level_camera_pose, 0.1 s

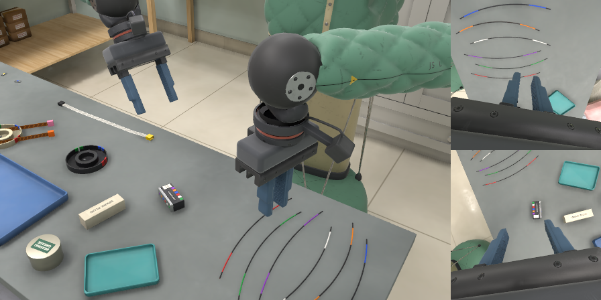R -130 426 749, 35 85 -40, -76 1 -65, 63. L 71 442 485, 0 100 1, -76 0 -65, 20. Camera 611, 0 58 81, 100 0 0
R467606437535585460424501435063 L518610371500600501424500435020

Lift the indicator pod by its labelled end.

R468610435534584459423500437063 L515614370500600500414500449020
